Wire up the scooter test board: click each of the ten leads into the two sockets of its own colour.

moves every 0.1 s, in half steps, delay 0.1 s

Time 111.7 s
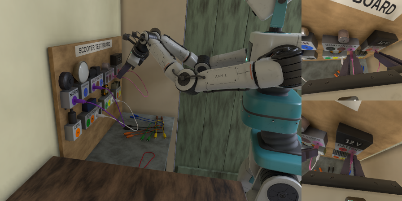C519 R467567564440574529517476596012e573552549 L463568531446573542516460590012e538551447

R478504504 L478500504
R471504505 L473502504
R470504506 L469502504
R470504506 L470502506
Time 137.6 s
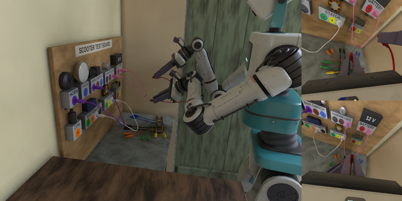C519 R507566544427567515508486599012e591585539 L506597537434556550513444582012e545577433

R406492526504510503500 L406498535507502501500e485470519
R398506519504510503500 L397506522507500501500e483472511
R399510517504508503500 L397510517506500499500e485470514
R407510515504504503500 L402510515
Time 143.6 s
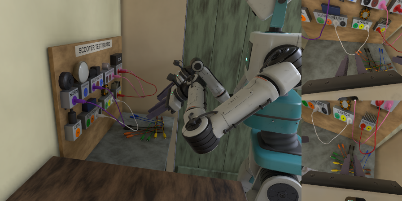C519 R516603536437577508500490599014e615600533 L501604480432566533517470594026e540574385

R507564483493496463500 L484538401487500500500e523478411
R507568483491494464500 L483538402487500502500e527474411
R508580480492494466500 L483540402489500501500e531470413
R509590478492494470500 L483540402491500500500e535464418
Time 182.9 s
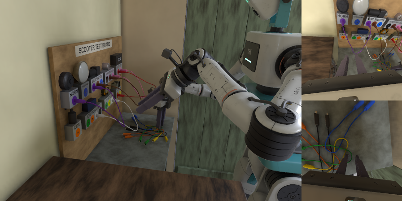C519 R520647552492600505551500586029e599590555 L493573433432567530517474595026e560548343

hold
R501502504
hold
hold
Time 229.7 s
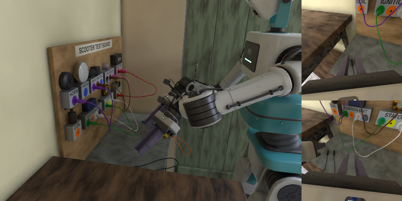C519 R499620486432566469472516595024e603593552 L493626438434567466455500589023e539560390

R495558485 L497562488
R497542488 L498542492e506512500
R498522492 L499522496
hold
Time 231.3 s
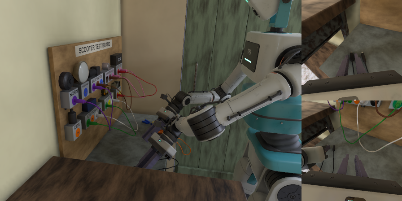C519 R498631483433566466469517594024e604595550 L491645436435568466453500588023e542567392

hold
hold
hold
hold
hold
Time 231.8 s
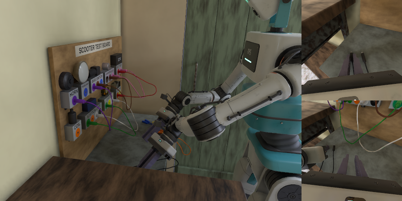C519 R498631483433566466469517594024e604595550 L491645436435568466453500588012e542567392

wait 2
R495502485502498501500 L499490498502504501500
R490506465505494503500 L501478498507508502500
R485512444507490504500 L503470491512514505500
R481514428510486505500 L506468486514518506500e500470431
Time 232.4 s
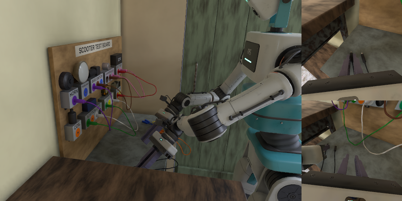C519 R496633476433566465465513593024e601595545 L492641435432568473459495591012e542564385

R479518414512484507500 L510472478516522506500e507466419
R476518411514482506500 L513476473519524507500
R477516417512482505500 L515480473519522507500
R481514428509486503500 L515482473516520506500
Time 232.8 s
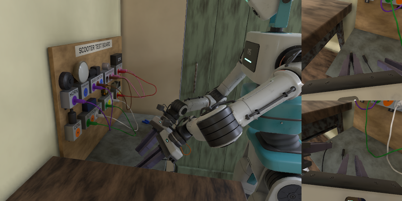C519 R491637457435567463453503588024e591594532 L494635430425566495476480595012e545558366

R488510445505492503500e474490460 L513486475511514503500
R491506463502498501500e483492472 L512492478507508502500
R495504483 L507496488
hold
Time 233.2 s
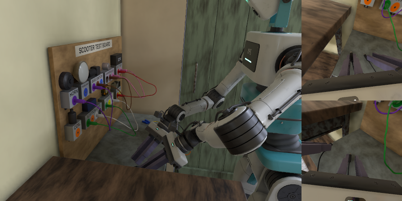C519 R489639448436567463450500586024e587593525 L497633425424565504483474595012e550554356

hold
hold
hold
R496508495
R493516490
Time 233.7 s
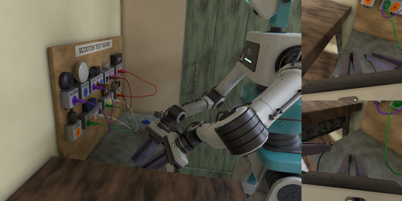C519 R489639448436567463450500586024e587593525 L497633425424565504483474595012e550555356

R493520490
R496522493500502500500
R499522496
R499518498
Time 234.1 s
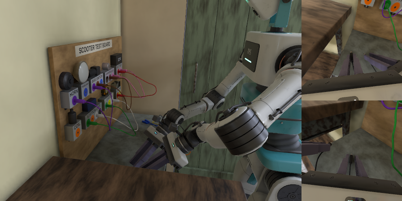C519 R488644446435567463450500587024e587593521 L497633425424565504483474595012e550555356

R500510500
hold
hold
R500504500500500500476
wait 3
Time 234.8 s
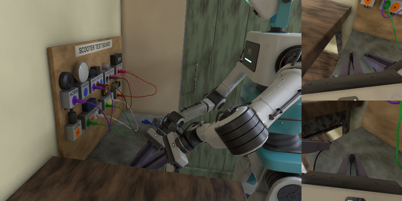C519 R487645446435566463450500587024e587593521 L497633425424565504483474595012e550555356

hold
R499504502
hold
hold
R499486502
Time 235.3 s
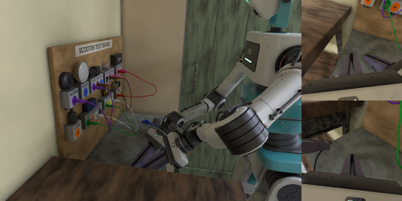C519 R488645446435566463450500587011e587593521 L497633425424565504483474595012e550555356

R502464501
R514438498500504500500
R527426500498508499500
R533422519496512499500
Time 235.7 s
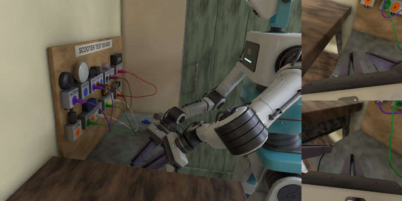C519 R490635446435567464452500588011e588594523 L497633425424565504483474595012e550555356

R531422543494514500500 L499498502
R523420558491514498500e513504542 L501488516498502501500
R515420566493516498500e506498542 L502474535496504501500
R512420567493518498500e504496534 L504460555494506500500
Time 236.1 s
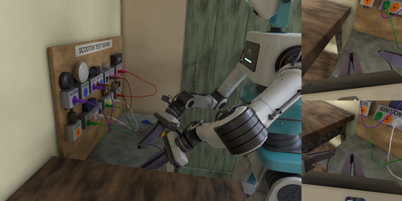C519 R496618456432565468462505592011e592595531 L497631428424565504484475596012e548554358

R512422567491518498500 L504448570494508500500
R510422570491518498500 L503440580491510498500e460482562
R510420570493518498500 L505436586489512499500e458476575
R510420570493518498500 L505434588487512500500e461476580
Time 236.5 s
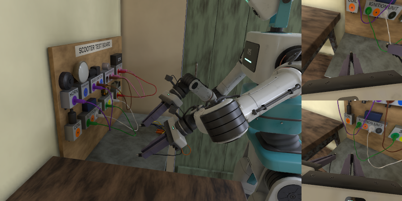C519 R499600471428564473474512596011e592593537 L498619444424565505490481598012e540551371

R512420567491520498500 L505436588488512501500e467476579
R512420567492520500500 L503436589487514500500e471470579
R512422567491520498500 L501436587487514500500e478470580
R508420569491518498500 L486442586489512499500e483466576
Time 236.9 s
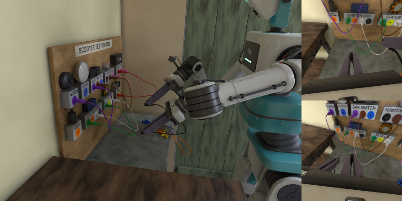C519 R501582486425563479488518598011e588590541 L499605463425566506500491600012e534545389

R503422568493518498500 L464450582490512501500
R480432566493518498500 L433470564490514501500
R453446560493518498500 L410490541489514499500
R424472546494516500500 L395504527489512499500e499486523
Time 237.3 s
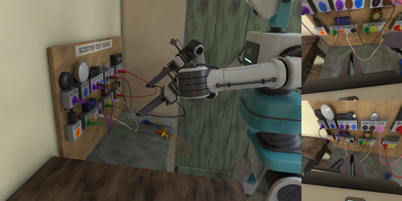C519 R499566501424563486502524597011e580583543 L488596479426567507509500600012e532539401

R407494530494516500500 L394508521492512500500e499490525
R398504522494516502500 L399510517494510502500e501498525
R399508519494514502500 L410510512496506501500e502502529
R406510515496508501500 L429510508498504501500
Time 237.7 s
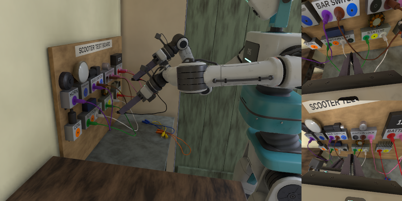C519 R479565507423564492514529595011e573577539 L466598484427568508516506598012e532538408

R417510514499504502500 L452508506
R436508511499502502500 L475504501
R457506509 L491502498501500502500
R478502502
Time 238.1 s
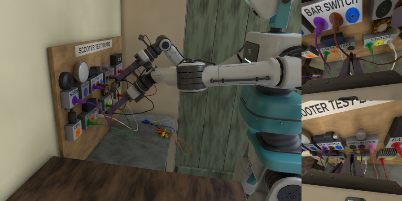C519 R463567510423564493517531594011e568572537 L457599485427568509518507598012e533539410

R492502500
hold
hold
hold
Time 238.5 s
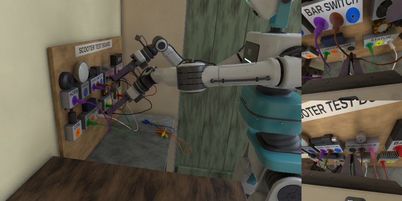C519 R461567511423563493517531594011e568572537 L457599485427567508518507598012e533539410

hold
R490502501 L493498504
R482502503 L487498506
R482500503 L485500506
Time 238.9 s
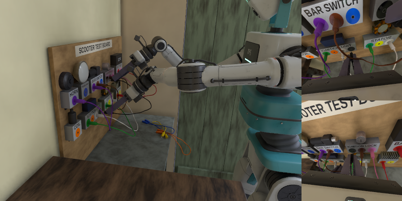C519 R459567511423563493517531594011e567571536 L456599486427568508517507598012e533539412

R484500503 L487500504
R486500502 L486498502
R486500502 L486498502
R482500503 L485500505
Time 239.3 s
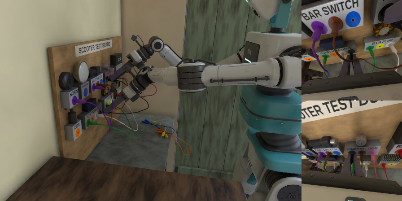C519 R456567511423564493517531594011e566569536 L453599486427568508517507598012e533539414

R476502505 L478502504
R472502504 L472500504
R470502505 L470498505
R470502505
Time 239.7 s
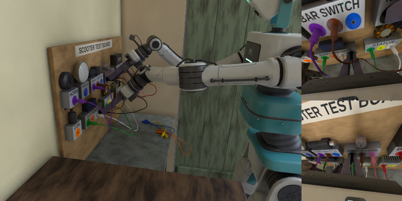C519 R455567512424565493517531594011e564567535 L451599487428569508517507598012e534540417

L476498505
hold
hold
R486502502 L488498501
R498502501 L498498501
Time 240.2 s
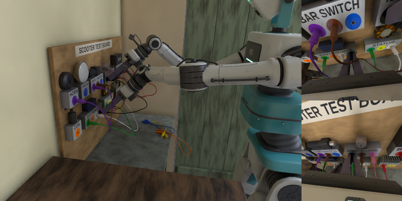C519 R455567512424565493517530594011e564567535 L451599487428569507517507598012e534540416

R502502499 L500498500
R500502500501500502515 L500498500501500502514
hold
hold
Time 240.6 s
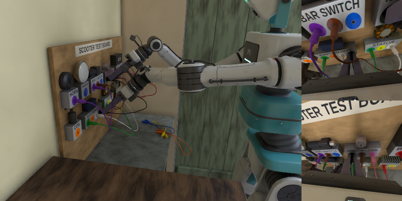C519 R455567512423563493516531594011e565568535 L451599487427568508517507598012e534540415

hold
hold
hold
R504500499 L502500499500500500495
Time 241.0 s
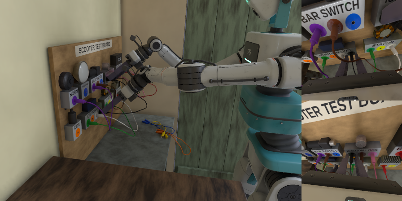C519 R455567512423563493516531594026e565568535 L451599487427568508517507598026e534540415

R518494497 L517492495e495486489
R538488493 L538482493
R561482488 L559468489
R579482485 L575458486
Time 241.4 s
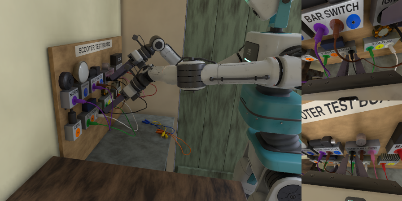C519 R461566510423563493516531594026e568572537 L457596486427567509518507598021e532536409

R591486483499502498500 L583448484501500502500
R599490483498504499500 L589446484503500503500e496470464
R603496482493510498500e528532502 L595454482509498503500e498476459
R604502484489518497500 L599468481517498501500e500494452
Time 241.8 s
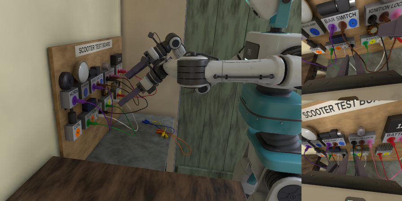C519 R481563507422563494519532593026e574579538 L476585482425565510518505598021e531531400

R600512491487520498500 L602486484524500497500e502508451
R595524505487522498500 L603504490525500495500e503518462
R581544532484524496500 L597532503526502488500e505536475
R564558554483526499500 L586556516526502484500e507552481
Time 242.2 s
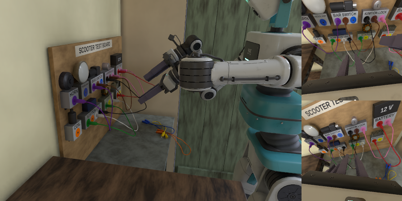C519 R503566507422563500533541585026e584589537 L498583480426564522518486597021e532535391

R548568565481526499500 L569568523524504476500e509554483
R538568570481526499500 L555566525520504469500e510544485
R534570573481526499500 L544560522514504464500e510536485
R534570573481526499500 L537552520513502465500e508528485
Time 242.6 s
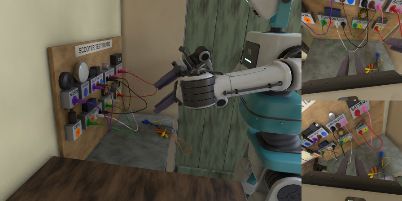C519 R513581521423563505548553570026e607599542 L513597484441572535515467593021e534545387

R534570573480524496500 L535548519512502463500
R534570573479524492500 L532546518512502463500
R534570573480524487500 L532544516510502464500
R534568571480522483500 L534544515510500464500
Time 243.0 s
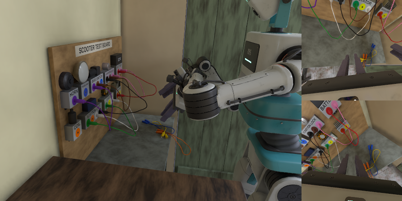C519 R521596538427568509562560551026e625603542 L520607488463582543506456590021e536551385

R533564568483520478500 L534544517512500463500
R531562562486518473500 L535548519513500465500
R528558559489514476500 L540554522515498466500e515532494
R527554557491510484500 L545558524517498466500
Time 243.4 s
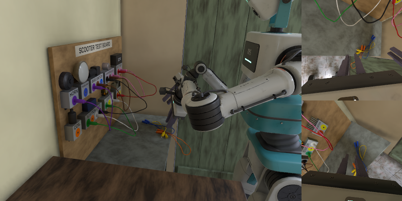C519 R527610552441580509578554533026e627602544 L528618492485585551492448585021e539558383

R524544547 L549566525519498467500
R516530533 L554572528520498469500
R507514517 L557576529521496471500
R502504506 L560578532523496470500
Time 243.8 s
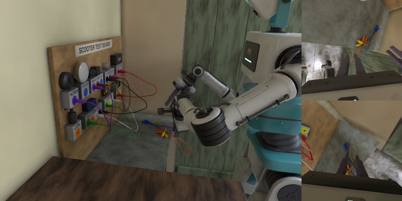C519 R532619561445583508581551529026e633602545 L539633498505578562477440577021e546570383

L562582532521498471500
L559582530519498473500e540556522
L550580527513498481500
L537576520508498491500
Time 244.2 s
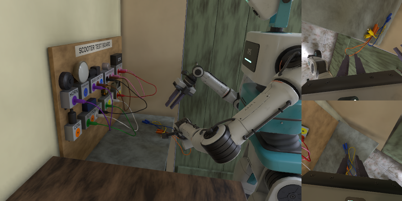C519 R532619561445583508581551529026e632602545 L552651505519565573462436567021e555583387

L522562512
L509546503502500499500
L502524501500500500500
L500508500
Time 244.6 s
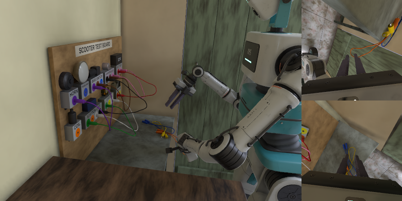C519 R532619561445583508581551529026e632602545 L556664507520563575460435565021e561589391

hold
hold
hold
L503508510
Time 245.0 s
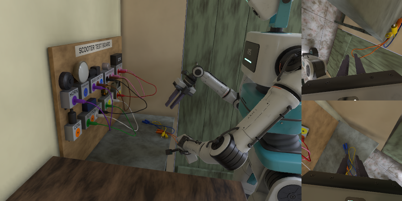C519 R532619561445583508581551529026e632602545 L556664507520563575460435565021e561589392

L506516521
L509524529
L508526533
L508524527
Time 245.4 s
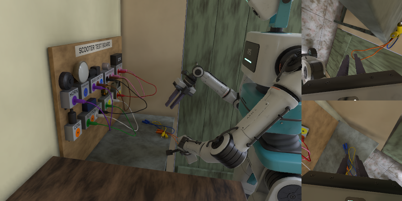C519 R532619561445583508581551529026e632602545 L558669513520563575460435565021e563592399

L504516520
L503508510
hold
L500502500
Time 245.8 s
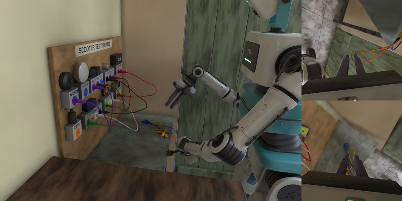C519 R532619561445583508581551529026e632602545 L558671516520563575460435565021e565593402

L498500501500500500479
hold
L500500500
hold
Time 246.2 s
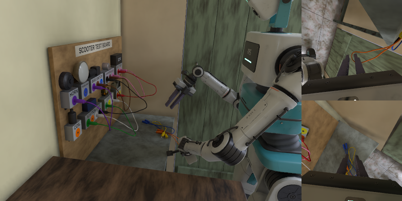C519 R532619561445583508581551529026e632602545 L558671516520563575460435565003e565593402

hold
hold
hold
hold
L500480500
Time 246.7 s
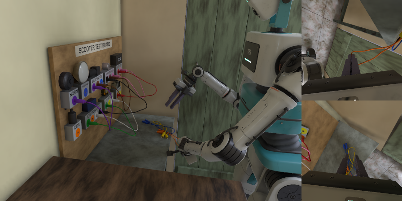C519 R532619561445583508581551529026e632602545 L558671516520563575460435565002e565593402

L502458499501500502500e471478479
L504438499498504509500
L504424499499508517500
L502416499497512524500
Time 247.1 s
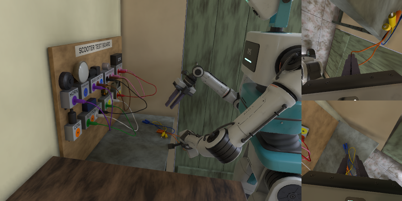C519 R532619561445583508581551529026e633602545 L559658516517565574467433566002e556586397

L500412500498514528500
L493414504496514530500
L485416506497516532500
L478418511497516532500
